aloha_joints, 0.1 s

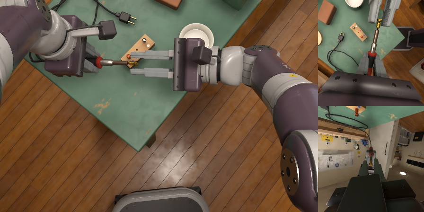R joints 3 50 66 31 -90 -74 -163, 531 3 162, 19 95 -23, -95 13 -28, 20. L joints -4 56 8 75 21 42 68, 549 97 143, -2 -24 -97, -98 18 -2, 19. Torso joints 877. Camera 339 -13 824, 16 -2 -99, -11 -99 0
[-0.078, 0.981, 0.146, 1.313, 0.368, 0.735, 1.186, 0.20, 0.048, 0.871, 1.150, 0.549, -1.568, -1.297, -2.846, 0.21, 0.877]

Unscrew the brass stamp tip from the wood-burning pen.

[-0.078, 0.981, 0.146, 1.314, 0.369, 0.735, 1.185, 0.00, 0.044, 0.881, 1.129, 0.570, -1.556, -1.301, -2.748, 0.21, 0.877]
